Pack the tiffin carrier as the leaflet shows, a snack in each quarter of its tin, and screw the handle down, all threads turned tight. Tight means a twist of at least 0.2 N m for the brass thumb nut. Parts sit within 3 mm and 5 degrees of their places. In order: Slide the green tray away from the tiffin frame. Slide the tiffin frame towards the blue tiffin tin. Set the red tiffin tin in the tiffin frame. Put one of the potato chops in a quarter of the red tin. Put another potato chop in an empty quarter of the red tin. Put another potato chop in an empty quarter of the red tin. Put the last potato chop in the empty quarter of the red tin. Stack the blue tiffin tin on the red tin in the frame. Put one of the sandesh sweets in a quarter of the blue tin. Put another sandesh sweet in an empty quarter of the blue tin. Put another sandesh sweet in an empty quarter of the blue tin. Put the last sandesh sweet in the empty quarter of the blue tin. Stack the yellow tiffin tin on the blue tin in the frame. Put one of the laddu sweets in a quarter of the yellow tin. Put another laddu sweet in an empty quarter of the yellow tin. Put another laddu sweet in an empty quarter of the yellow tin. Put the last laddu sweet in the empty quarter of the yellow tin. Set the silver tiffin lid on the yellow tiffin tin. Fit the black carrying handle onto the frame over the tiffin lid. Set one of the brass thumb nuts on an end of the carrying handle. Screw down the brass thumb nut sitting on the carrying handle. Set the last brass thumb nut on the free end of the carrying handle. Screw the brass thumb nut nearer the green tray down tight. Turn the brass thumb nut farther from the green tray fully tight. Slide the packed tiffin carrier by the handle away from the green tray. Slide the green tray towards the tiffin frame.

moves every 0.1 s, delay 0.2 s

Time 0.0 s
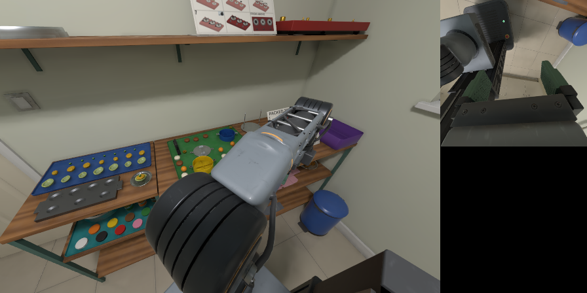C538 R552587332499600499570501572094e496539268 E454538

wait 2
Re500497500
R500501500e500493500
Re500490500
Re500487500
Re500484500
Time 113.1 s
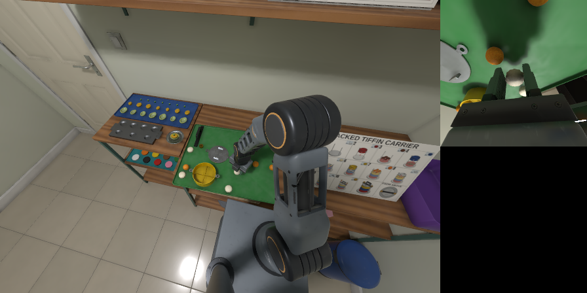C556 R524672336500600500577500436033e534547298 E514555

R556478533500508499500
R557479533500507499500
R557479533500507499500
R557479533500507499500
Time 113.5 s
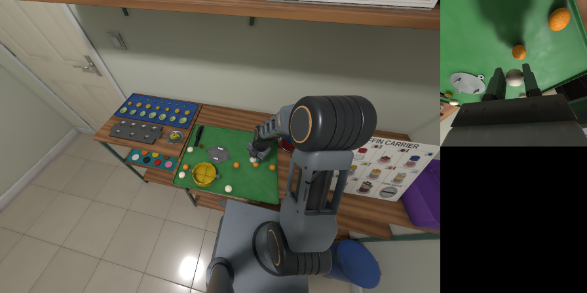C556 R546663349500600500569500428033e546545297 E514555

R557478533500507499500
R557478533500507500500
R557479534500507500500
R556479533500507499500
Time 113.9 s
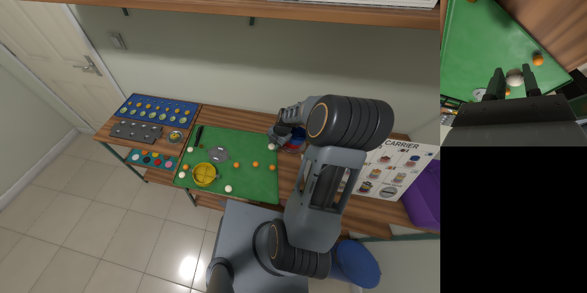C556 R570654363500600500562500421033e556548300 E514555

R555479532500507499500
R549481529501507499500
R541485525501506500500
R528489517
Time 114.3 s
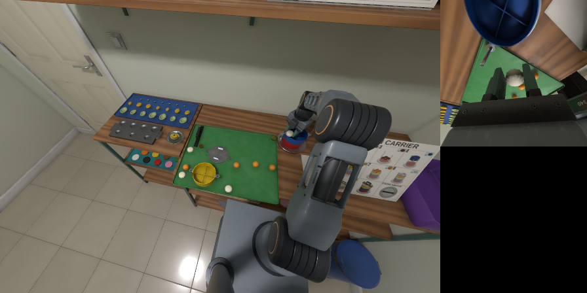C556 R594645378500600500553500415033e566555306 E514555

R517493510500502499500
R508497505500501499500
hold
hold
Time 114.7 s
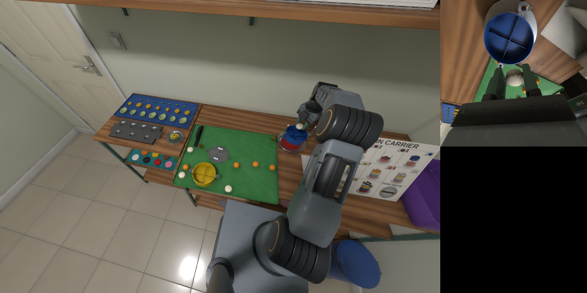C556 R605641384500600500549500413033e572563310 E514555

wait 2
R500507500
R500516500
R500528500
R501535501
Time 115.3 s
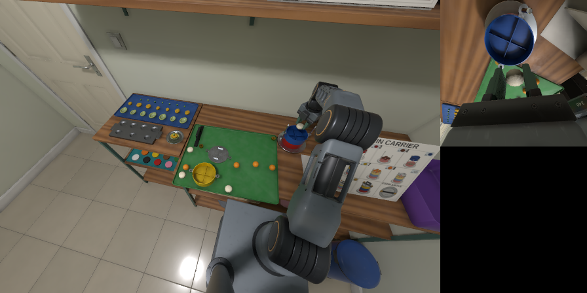C556 R605642384500600500549500413033e573564311 E514555

R501536500
R500532500
R500527500
R500523500
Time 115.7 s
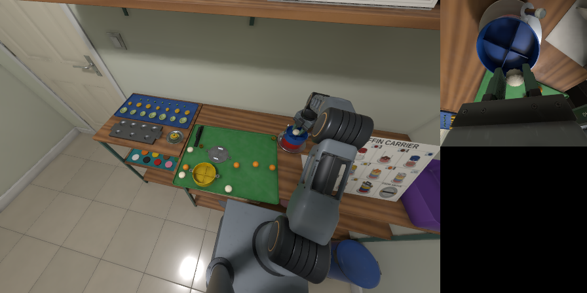C556 R605656384500600500549500413033e574569314 E514555

R500517500
R500513500500500500506
R500507500
hold
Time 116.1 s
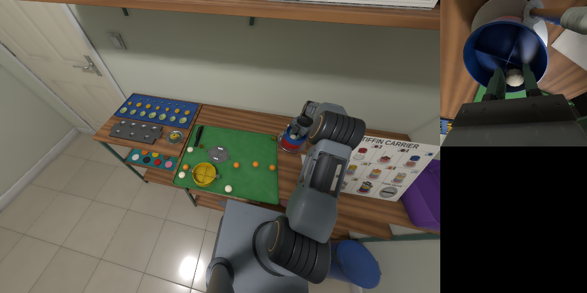C556 R605666384500600500549500413033e575574316 E514555

R500500500
hold
hold
hold
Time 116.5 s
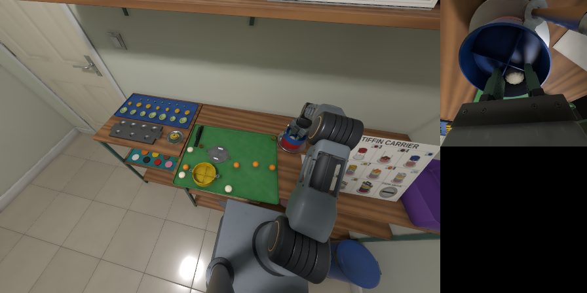C556 R605668384500600500549500413039e576575317 E514555

R500491500
R500481499
R498474497
R495474493500499500507
R487483484500498500500
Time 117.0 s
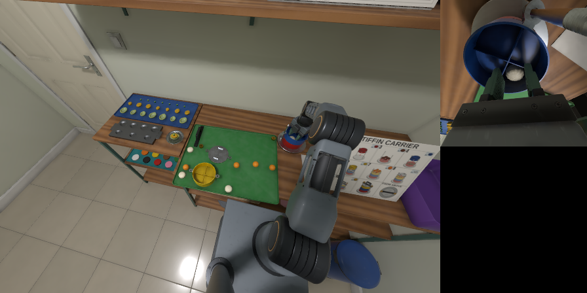C556 R605664384500600500549500413039e575573316 E514555

R478495473500497500500
R468503462500496500500
R461506455500494500500
R457507452499494500500
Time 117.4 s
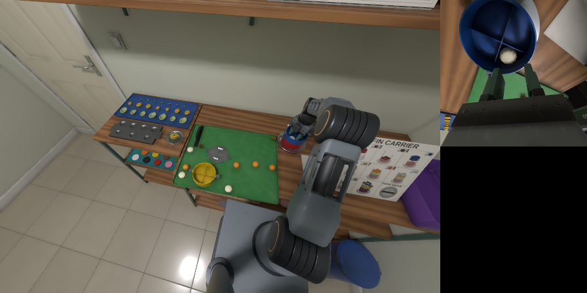C556 R600657378500600500551500414039e572562310 E514555

R455508453499494501500
R454508455500494501500
R452508457500494500500
R449508459499494500500
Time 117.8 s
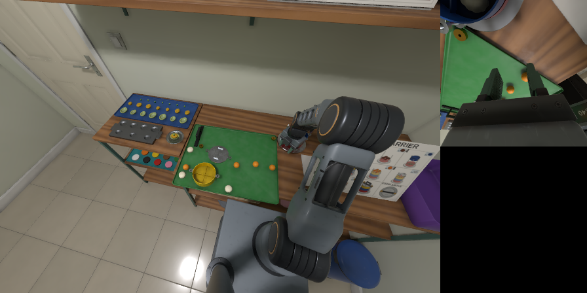C556 R582659358500600500558500419046e563550300 E514555

R448508461499494501500
R447508463499494501500
R445508465500494501500
R443508468500494501500
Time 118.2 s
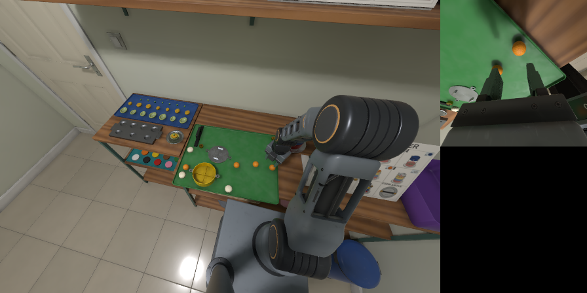C556 R561663340500600500565500424046e554542292 E514555

R442507470499494501500
R442507472499494500500
R442508474500495500500
R448508479500495501500
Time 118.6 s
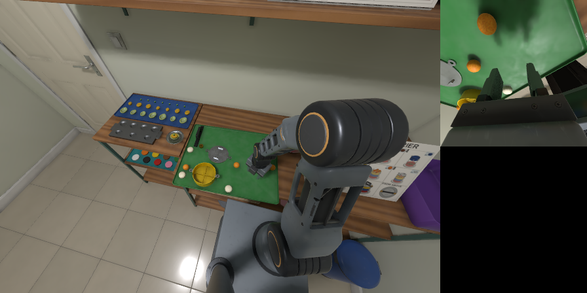C556 R538666326500600500572500430046e543540287 E514555

R457508484499496501500
R469506490499498501500
R480505495500499501500
R491503499500499501500
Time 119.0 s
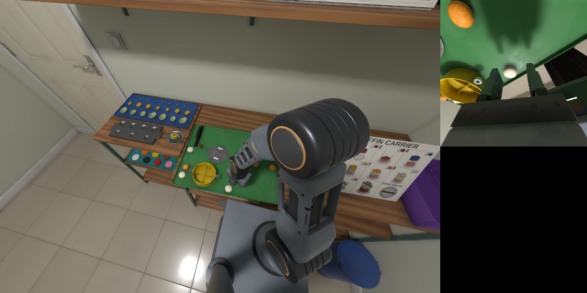C556 R517669316501600500577499436046e532541285 E514555

R497501500
hold
hold
hold
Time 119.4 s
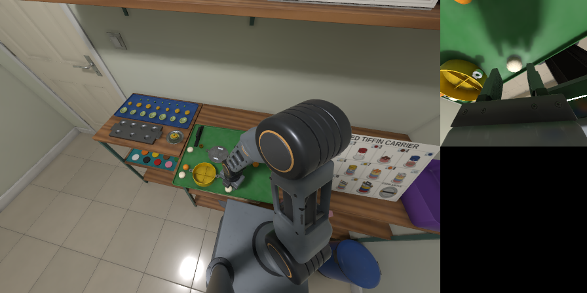C556 R512670314500600500578500437046e528542286 E514555

hold
hold
R500507501
R500514501
R500519501
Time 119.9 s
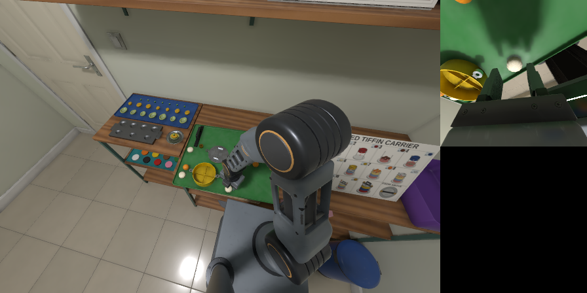C556 R512670315500600500578500437046e528542286 E514555

R500521501500500500497
R500518500
R500513500
R500506500
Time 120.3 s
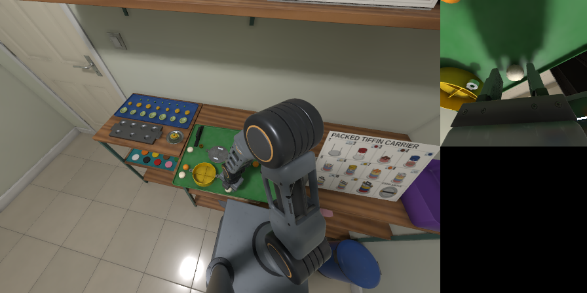C556 R512679315500600500578500437046e525546292 E514555

R500502500
R500501500500500500497
hold
R500500500500500500497
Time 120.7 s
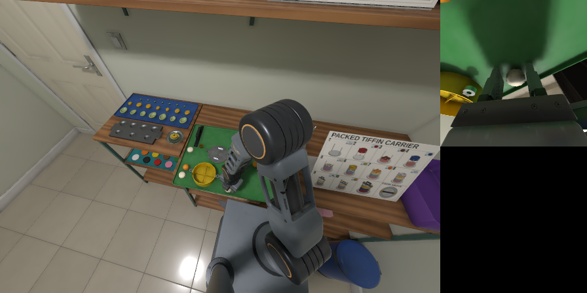C556 R512681315500600500578500437040e523549295 E514555

hold
R501499500500500500497
hold
R500500500500500500497
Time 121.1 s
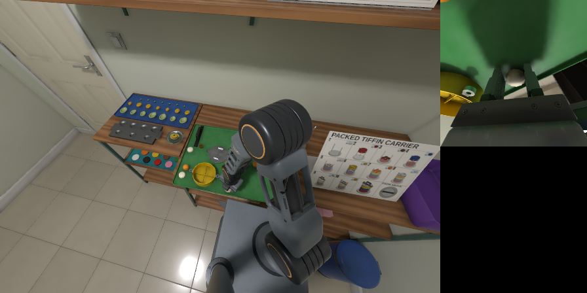C556 R512681315500600500578500437035e523549296 E514555

hold
R500500500500500500497
R500498500500500500497
R501490500
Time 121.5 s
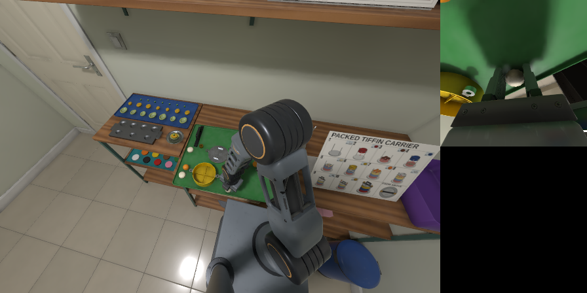C556 R512681315500600500578500437034e523549295 E514555

R503481502500499500497
R511472508500496500500
R519468514500492500500
R522474515500493500500
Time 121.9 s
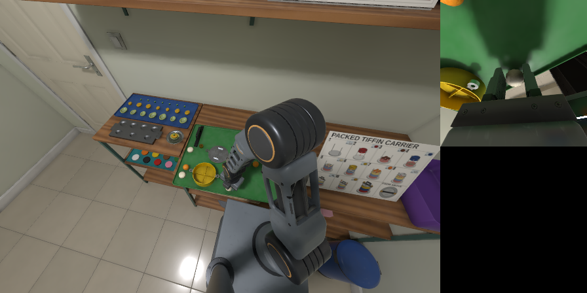C556 R513676316500600500578500438033e525546292 E514555

R520483514500494500500
R517489514500487499500
R517491513500479499500
R517492512500477500500
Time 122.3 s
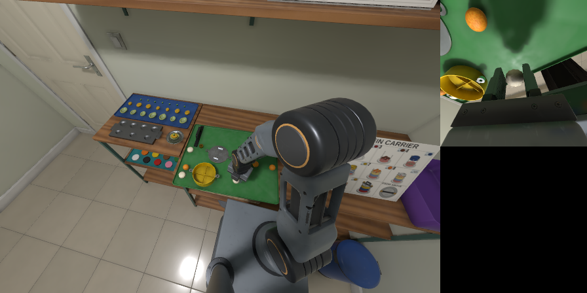C556 R521666322500600500585500447033e534540286 E514555

R518491514500478500500
R527488520500475499500
R537483527501470499500
R545479534501465499500
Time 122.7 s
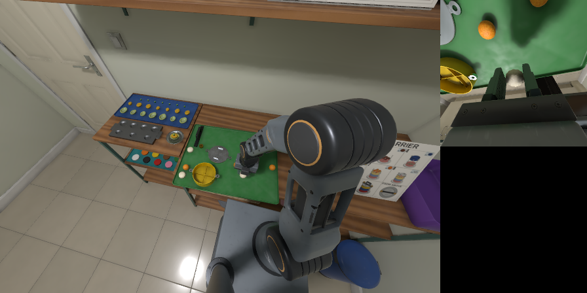C556 R529662328500600499598500478033e539539285 E514555

R549478537500462499500
R548479535499463499500
R544480532500466499500
R534484525500473499500
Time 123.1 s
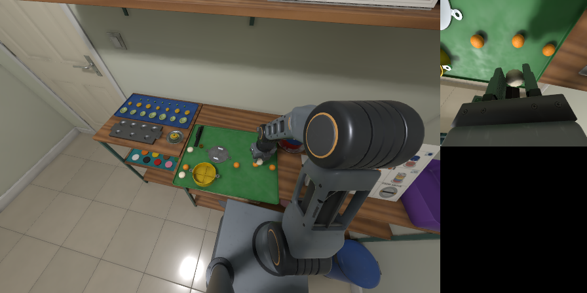C556 R548653342500600500596500529033e547539286 E514555

R524489519500479499500
R520491516500477499500
R521491516500474500500
R523490516500476500500
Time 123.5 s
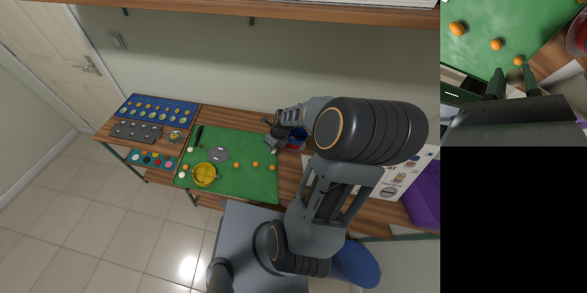C556 R561647352500600500578500563033e552541289 E514555

R524489518500480499500
R533484525500480499500
R544481533500476500500
R550484537500470500500
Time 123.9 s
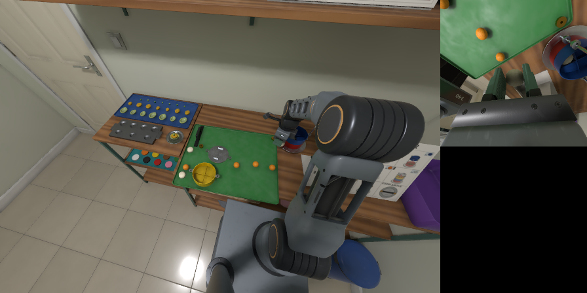C556 R571643360500600499552500585033e555543292 E514555

R551490538500465499500
R551498538500461499500
R551506538500459500500
R546510535501462500500
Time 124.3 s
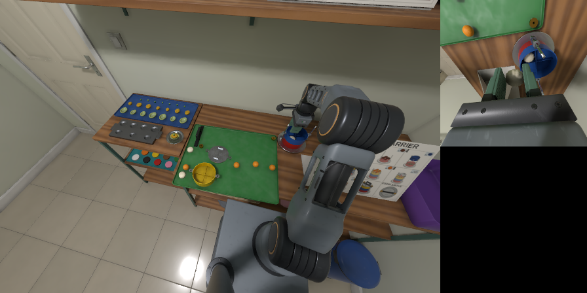C556 R592637376500600499508501600033e564551301 E514555

R539509529501468499500
R526506520501478499500
R516505513500487499500
R507503507500494500500
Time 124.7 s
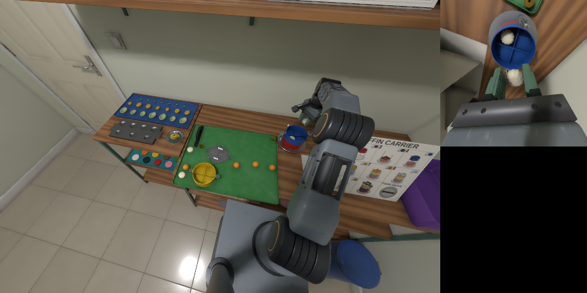C556 R610640389500600500458500591033e575569313 E514555

R502501502
hold
hold
hold
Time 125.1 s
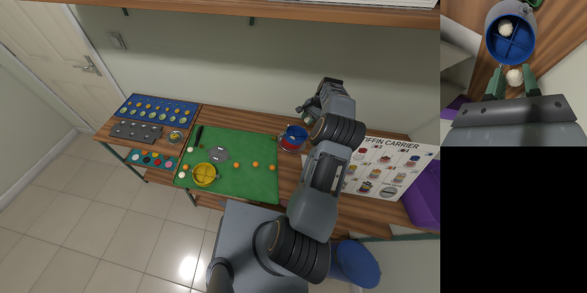C556 R613641392500600500451500587033e578576316 E514555

R500508500
R499516500
R499528500
R499535501
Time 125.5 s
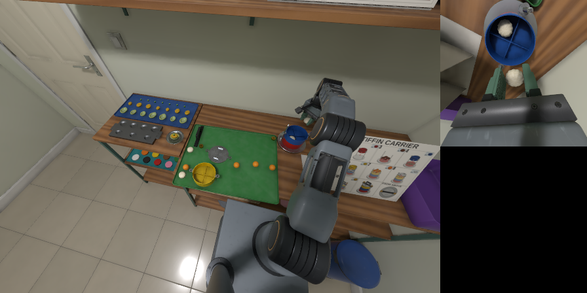C556 R613643392500600500451500587033e578576316 E514555

R500536500
R500532500
R500527500
R500522500
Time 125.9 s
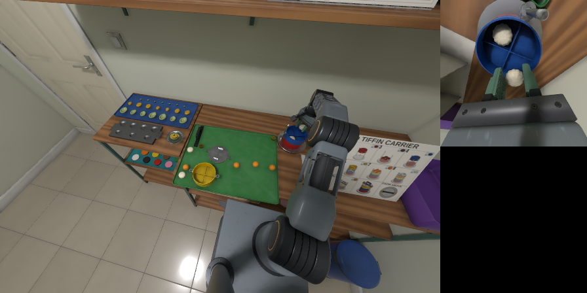C556 R612657392500600500451500587033e578580318 E514555

R500517501
R500513500500500500506
R500507500
R500502500
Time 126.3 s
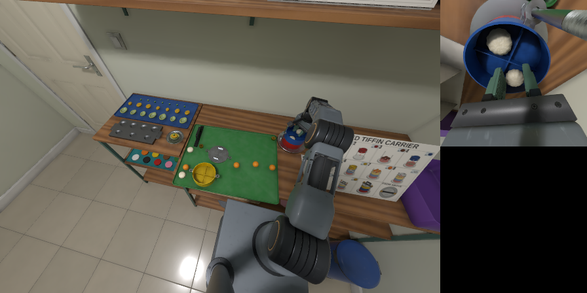C556 R612666392500600500451500587033e579585320 E514555

hold
hold
hold
hold
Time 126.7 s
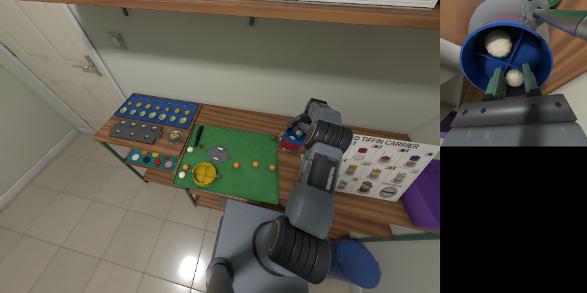C556 R612667392500600500451500587035e579586320 E514555

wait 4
R500490500
R499479498
R491469490500503500500
R481466480500506500507
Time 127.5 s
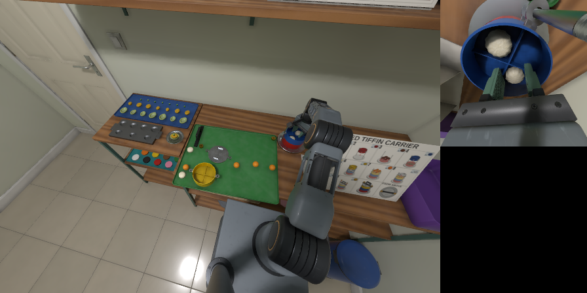C556 R612666392500600500451500587039e579585320 E514555

R467470469500509500500
R456480460500512500500
R449492456500516500500
R447502456500518500500
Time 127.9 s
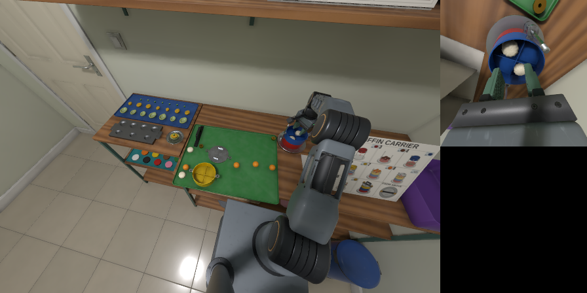C556 R605653384500600500458500591039e574567313 E514555

R446507457500518501500
R444509459499517501500
R443510461499517501500
R441510464500517501500
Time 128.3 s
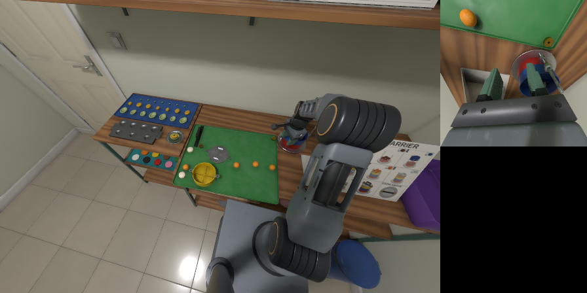C556 R583652365500600501482499598046e562550300 E514555

R440510466500518501500
R438510468499518501500
R437510472499517501500
R436509474500517501500
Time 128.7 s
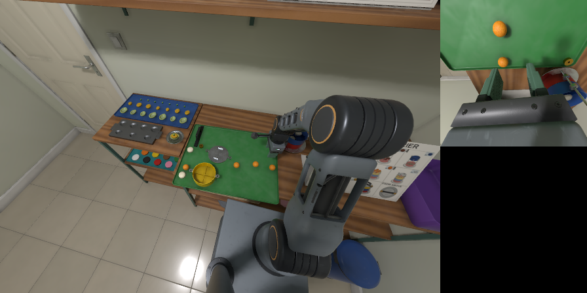C556 R558656350500600501507499600046e552543292 E514555

R434509477500518501500
R433509480500518501500
R432510483499517501500
R431510485499517501500
